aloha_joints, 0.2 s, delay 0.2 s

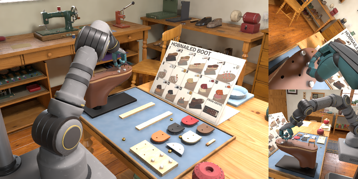R joints -17 38 38 72 -54 53 57, 525 346 189, 1 0 -100, 98 17 1, 0, tips 15 33 91, 16 43 92, 6 36 62. Torso joints 501. Base. Camera -140 -553 609, 58 69 -43, 76 -64 -1
[-0.292, 0.660, 0.666, 1.255, -0.950, 0.933, 1.001, 0.00, 0.015, 0.033, 0.091, 0.016, 0.043, 0.092, 0.006, 0.036, 0.062, 0.501, 0.000, 0.000, 0.000]

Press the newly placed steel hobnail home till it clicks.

[-0.295, 0.670, 0.652, 1.277, -0.965, 0.906, 1.024, 0.00, 0.015, 0.035, 0.089, 0.016, 0.039, 0.090, 0.006, 0.037, 0.059, 0.501, 0.000, 0.000, 0.000]
